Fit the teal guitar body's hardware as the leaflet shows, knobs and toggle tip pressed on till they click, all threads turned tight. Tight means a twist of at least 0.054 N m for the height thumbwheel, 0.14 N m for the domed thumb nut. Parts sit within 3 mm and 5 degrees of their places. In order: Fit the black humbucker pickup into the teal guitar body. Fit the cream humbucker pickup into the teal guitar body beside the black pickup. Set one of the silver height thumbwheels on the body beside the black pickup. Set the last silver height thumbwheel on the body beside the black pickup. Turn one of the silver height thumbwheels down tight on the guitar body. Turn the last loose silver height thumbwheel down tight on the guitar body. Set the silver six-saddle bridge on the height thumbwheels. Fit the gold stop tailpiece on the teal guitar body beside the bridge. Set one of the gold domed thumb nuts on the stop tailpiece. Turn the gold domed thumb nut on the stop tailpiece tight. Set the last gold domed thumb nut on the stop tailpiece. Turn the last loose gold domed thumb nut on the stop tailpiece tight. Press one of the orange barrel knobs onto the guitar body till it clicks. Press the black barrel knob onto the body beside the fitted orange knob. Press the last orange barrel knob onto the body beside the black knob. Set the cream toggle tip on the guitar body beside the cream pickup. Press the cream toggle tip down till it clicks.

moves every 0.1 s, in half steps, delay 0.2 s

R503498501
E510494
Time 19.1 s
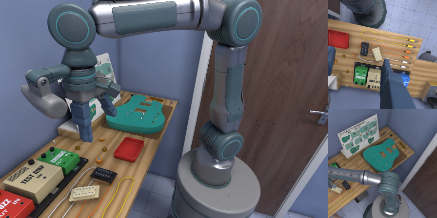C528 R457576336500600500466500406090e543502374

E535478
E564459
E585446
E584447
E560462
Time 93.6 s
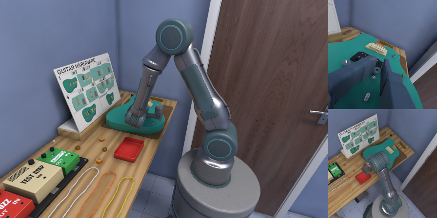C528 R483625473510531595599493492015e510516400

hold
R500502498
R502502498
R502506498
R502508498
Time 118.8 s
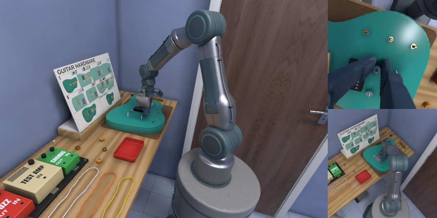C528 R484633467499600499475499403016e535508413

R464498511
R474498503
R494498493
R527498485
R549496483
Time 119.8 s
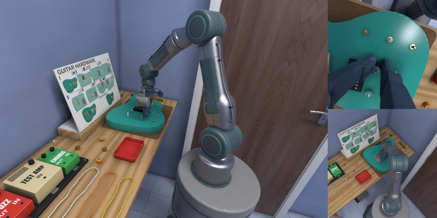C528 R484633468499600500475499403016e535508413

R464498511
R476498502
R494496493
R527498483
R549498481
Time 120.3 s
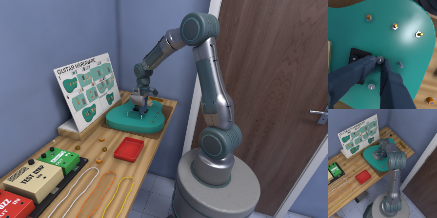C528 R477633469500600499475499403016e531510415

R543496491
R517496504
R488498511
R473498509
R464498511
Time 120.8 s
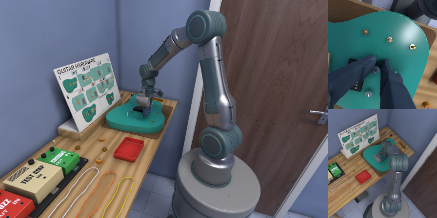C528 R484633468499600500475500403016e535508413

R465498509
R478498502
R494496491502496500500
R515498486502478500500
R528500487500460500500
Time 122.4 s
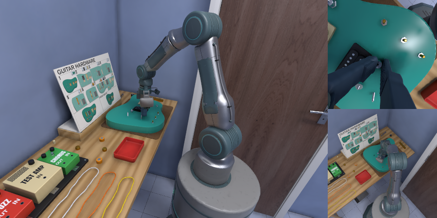C528 R481634469500600500514500401010e533509414

R500496498502504500500
R500496498502522500500
R498496498504542501500
R496498500504554500500
R496498500504552502500
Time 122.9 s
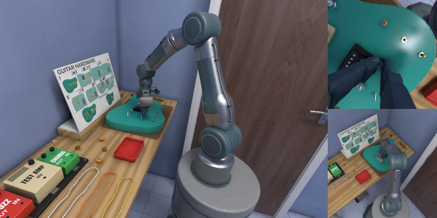C528 R481634469500600499508499400010e532510415

R498498500502534502500
hold
hold
hold
R500496500504522501500
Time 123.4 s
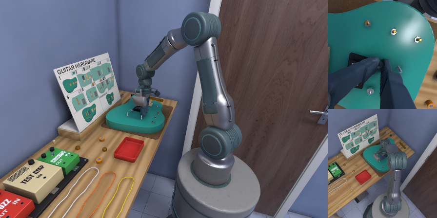C528 R481634469500600499475499403010e532510415

R498496500504540499500
R498496501504532499500
hold
hold
R498496501503522501500
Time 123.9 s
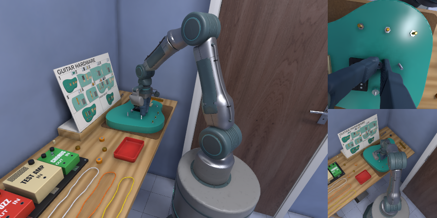C528 R480634469500600499458499409009e532510415

R498496501503540501500
R498496501504534500500
hold
hold
hold
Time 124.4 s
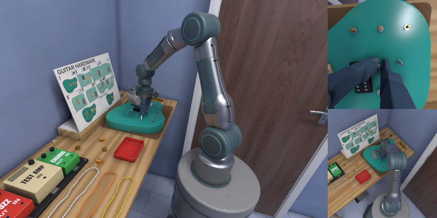C528 R480634469499600499442499419010e532510415

R500498500504500499510
R500498500504500499507
hold
R503496500502500499500
hold
hold
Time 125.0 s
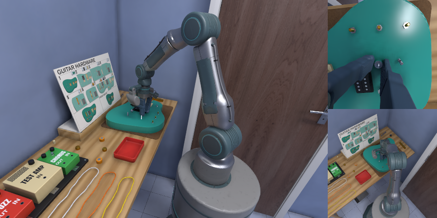C528 R480634469499600500441500419020e532510415

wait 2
R503478498
R502460499
R490448500501490502500
R475454503500480500500
R451472507502466499500
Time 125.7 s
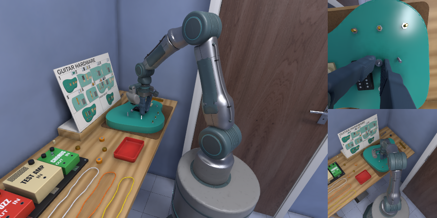C528 R480630469500600500441500419017e533509413

R435492511502456499500
R439506509500456500500
R453510508500464500500
R476512504500480500500
R492512500500492500500
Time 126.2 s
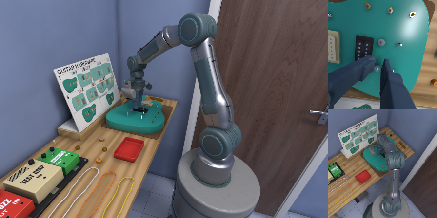C528 R467626472500600500469500405017e526512416

hold
R501500498
R501498498
hold
hold
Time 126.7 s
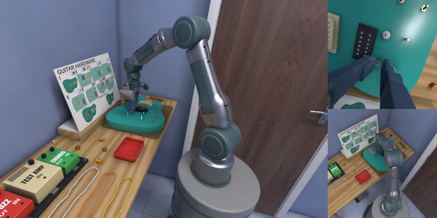C528 R464628472500600500475500403017e525513417

R505510497
R507520494
R509524494
R507520496
R507510502
R504502507
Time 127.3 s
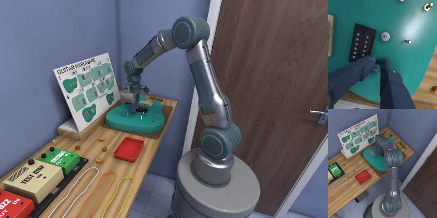C528 R466632472500600500475500403017e524514418

R490498509
R473498509
R464498511
R466496511
R478496504
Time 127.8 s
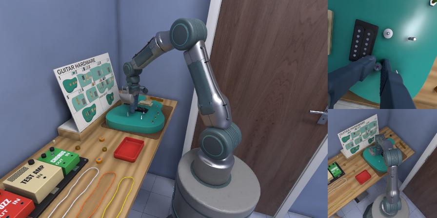C528 R462633473500600500475500403017e521516420

R496496493
R527496485
R549496481
R541496491
R517498504
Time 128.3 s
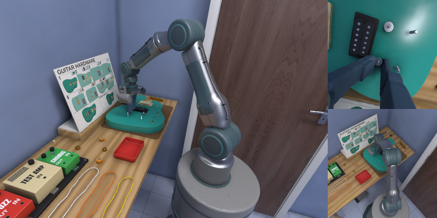C528 R462633473500600500475500403017e521516420

R490500511
R473498509
R464498511
R466498511
R480498503
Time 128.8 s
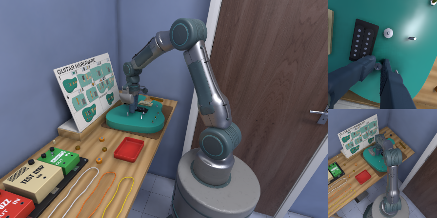C528 R463633473500600500475500403017e522515419

R496496493
R527496483
R549496481
R544498493
R517498504
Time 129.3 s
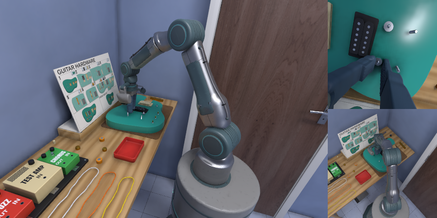C528 R464633472500600500475500403017e523515419

R488498509
R473498509
R464498513
R468498510
R478496504
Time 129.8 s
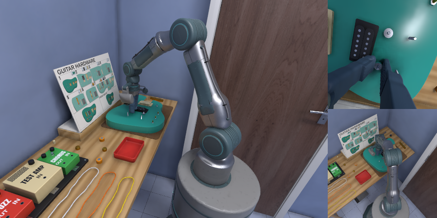C528 R463633473500600500475500403017e522515419

R496496493
R527496483
R549496481
R542496493
R517498504
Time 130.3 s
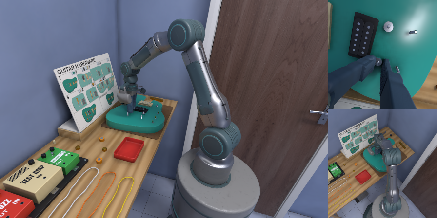C528 R462633473500600500475500403017e521516420

R490500509
R473498509
R464498511
R465498509
R478498504
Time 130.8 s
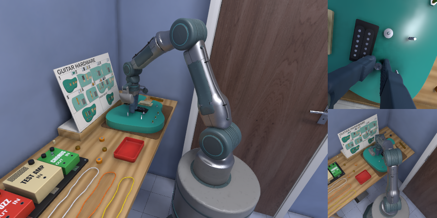C528 R463633473500600500475500403017e522515419

R496496493
R527496483
R549496481
R544498493
R517498504
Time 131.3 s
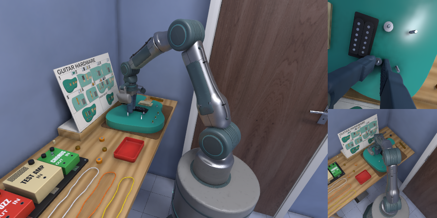C528 R464633472500600500475500403017e523515419

R488498509
R475498508
R479498507
hold
R499496502
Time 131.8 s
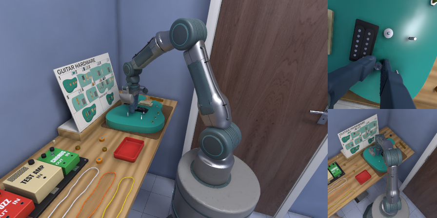C528 R463633473500600500475500403017e522516420

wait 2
R487496505
R475496508
R476496504
R494496493
R527496485
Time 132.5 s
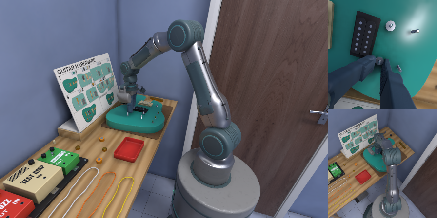C528 R460633474500600500475500403017e520517420

R549496481
R543498491
R517498504
R490498511
R473498509
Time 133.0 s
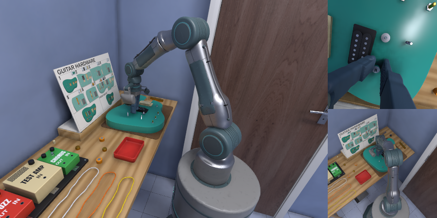C528 R466633473500600500475500403017e524514419

R464498511
R466498511
R478496504
R496496493
R527496483
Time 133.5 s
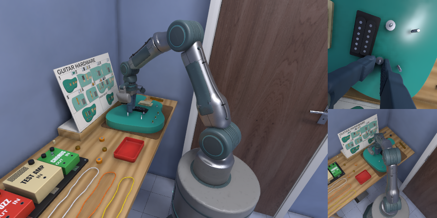C528 R460633474500600500475500403017e520517421

R549498481
R544496493
R517498504
R490498509
R473498509
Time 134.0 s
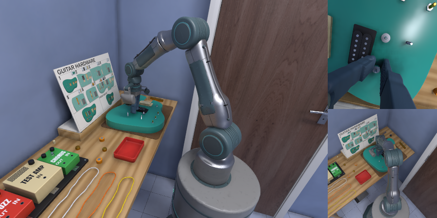C528 R466633472500600500475500403017e524514418

R464498511
R465498509
R478498502
R496498493
R527496483
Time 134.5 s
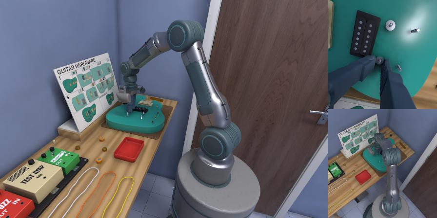C528 R459633474500600500475500403017e520517420

R549496481
R544496493
R519498503
R490498511
R473498509
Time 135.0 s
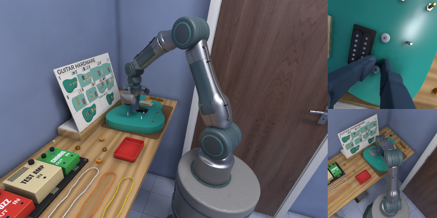C528 R466633472500600500475500403017e524514418

R464498511
R465498509
R478496502
R494496493
R525498485
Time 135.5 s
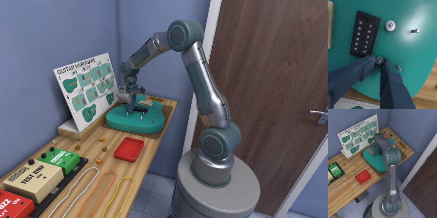C528 R459633474500600500475500403017e520517421

R549498481
R543496491
R519496503
R490498511
R473498509
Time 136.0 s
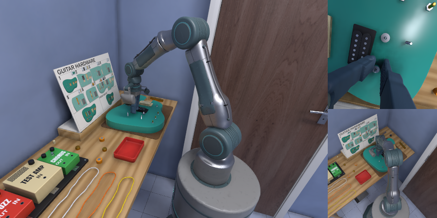C528 R466633472500600500475500403017e524514418

R460498514
R464498511
R476498502
R492498494502498501500
R513498488500480502500
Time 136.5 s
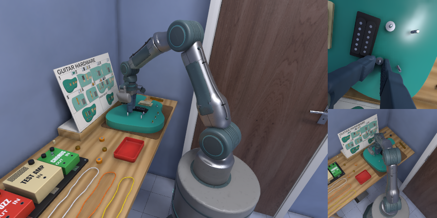C528 R459633474501600500475500403017e520517421

R528498487500458502500
R525500493500446500500
R514504498502448500500
R504502500500468500500
R502500498500488500500
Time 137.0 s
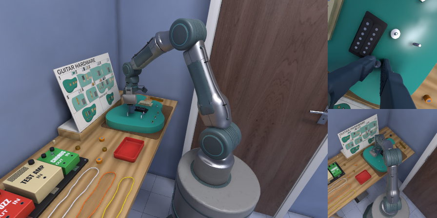C528 R463634473500600500507500400017e522515419

hold
hold
R502496500500500500483
hold
R500496502
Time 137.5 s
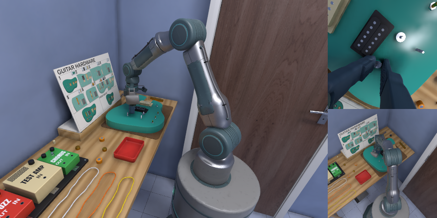C528 R463634473500600500513500401017e522515420

hold
R500496498
R500496498502504500500
R498496498502522500500
R498496498504540500500
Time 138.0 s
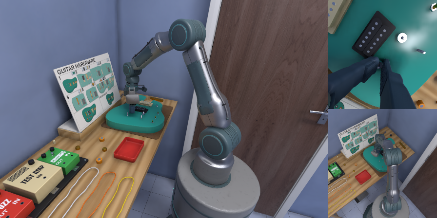C528 R463634474500600499513499401010e522516420

R496496498504552500500
R496496498504552500500
R498496498502536502500
hold
hold
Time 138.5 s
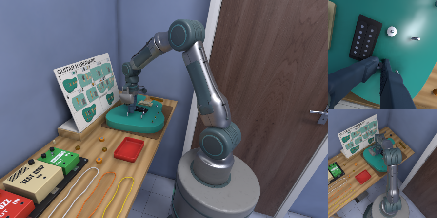C528 R463634474501600499476499403010e521516420

R500496500504500499510
R500496500504500499507
hold
R502498500
hold
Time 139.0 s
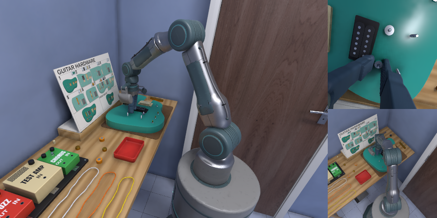C528 R462634474500600499475499403018e521516420

hold
R502484500
R502468500
R502454500
R503450497
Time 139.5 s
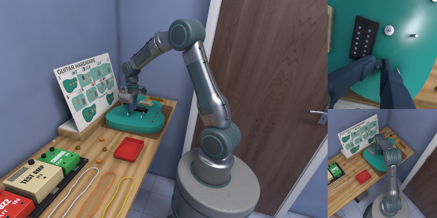C528 R462633474500600500475500403017e521516420

R501462498
R501476498
R501488498
hold
hold
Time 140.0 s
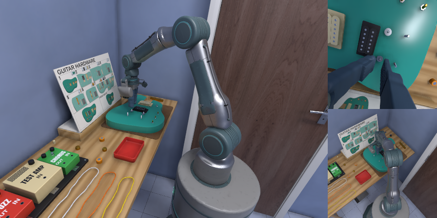C528 R462624474500600500475500403017e524513417

hold
B502496500
B508486500
B514473500
B518466500
B516469500
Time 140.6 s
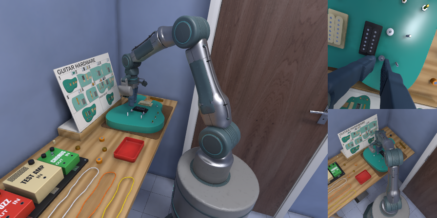C528 R462623477500600501475501403017e524513419

B509482500
hold
hold
hold
hold
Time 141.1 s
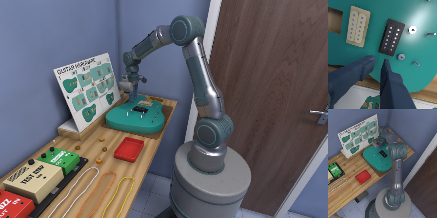C528 R461623488500600500475500403017e523513432

hold
hold
hold
R502498510503514503483
R502498524506528509500
